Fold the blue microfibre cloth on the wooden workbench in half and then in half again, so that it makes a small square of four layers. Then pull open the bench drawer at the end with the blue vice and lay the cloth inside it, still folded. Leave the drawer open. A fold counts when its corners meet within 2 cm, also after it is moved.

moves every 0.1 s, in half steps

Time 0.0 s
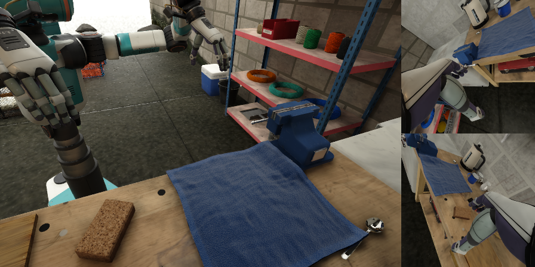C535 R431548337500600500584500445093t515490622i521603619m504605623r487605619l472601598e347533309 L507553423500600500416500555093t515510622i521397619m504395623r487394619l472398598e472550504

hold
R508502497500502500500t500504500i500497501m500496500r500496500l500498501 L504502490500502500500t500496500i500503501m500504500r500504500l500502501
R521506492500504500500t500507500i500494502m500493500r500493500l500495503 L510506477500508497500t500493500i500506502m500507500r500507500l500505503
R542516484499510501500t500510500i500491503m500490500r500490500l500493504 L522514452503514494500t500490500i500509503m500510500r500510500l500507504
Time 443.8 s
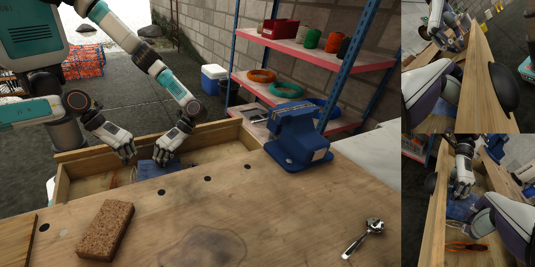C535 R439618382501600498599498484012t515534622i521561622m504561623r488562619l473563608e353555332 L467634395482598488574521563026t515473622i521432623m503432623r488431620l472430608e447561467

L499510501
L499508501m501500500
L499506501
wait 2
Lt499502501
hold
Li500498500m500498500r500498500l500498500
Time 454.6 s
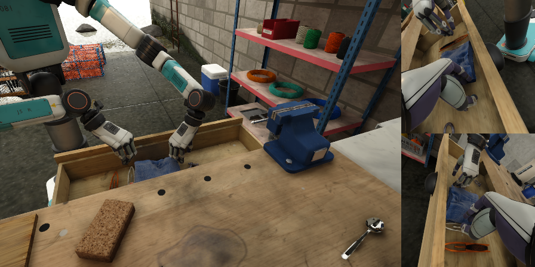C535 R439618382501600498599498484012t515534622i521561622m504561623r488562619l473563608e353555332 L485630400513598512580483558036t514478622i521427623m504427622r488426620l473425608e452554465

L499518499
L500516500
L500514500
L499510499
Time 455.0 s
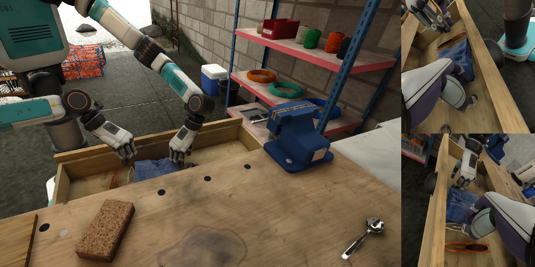C535 R439618382501600498599498484012t515534622i521561622m504561623r488562619l473563608e353555332 L485634400513598512580483558036t514478622i521427623m504427622r488426620l473425608e451555462

L496506499
L493502499
L491500498
L491500498
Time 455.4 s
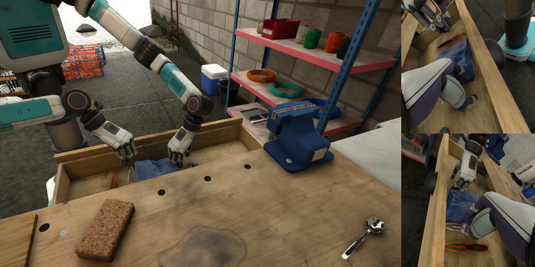C535 R439618382501600498599498484012t515534622i521561622m504561623r488562619l473563608e353555332 L484634400513598512580482558036t514478622i521427623m504427622r488426620l473425608e451555462

L490500496
hold
L497500500
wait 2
L503498503
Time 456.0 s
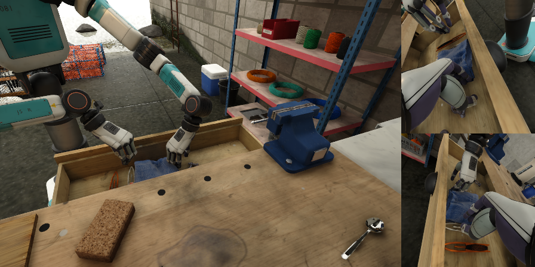C535 R439618382501600498599498484012t515534622i521561622m504561623r488562619l473563608e353555332 L483634399513598512580482558036t514478622i521427623m504427622r488426620l473425608e451556463

L507496504i500500501
L512494505
L516492506
L519490506
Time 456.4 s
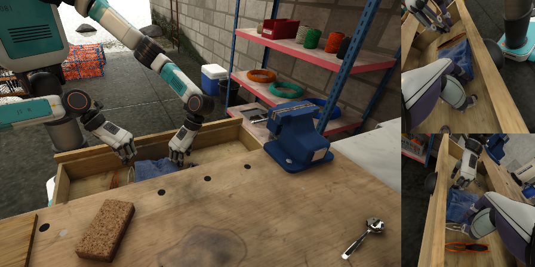C535 R439618382501600498599498484012t515534622i521561622m504561623r488562619l473563608e353555332 L485633400513598512580483558036t514478622i521427624m504427622r488426620l473425608e451555462

L517486505i500500499
L514480502
L513474501
L507472498e512486508
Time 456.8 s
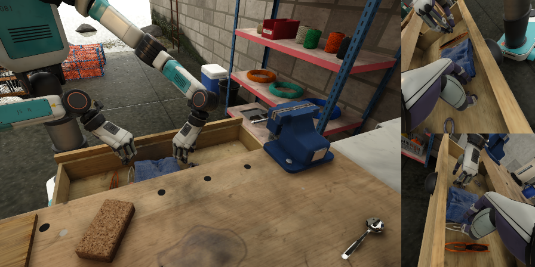C535 R439618382501600498599498484012t515534622i521561622m504561623r488562619l473563608e353555332 L488630401513598511580483558036t514478622i521427623m504427622r488426620l473425608e453553462

L503476497
L500486500
hold
hold
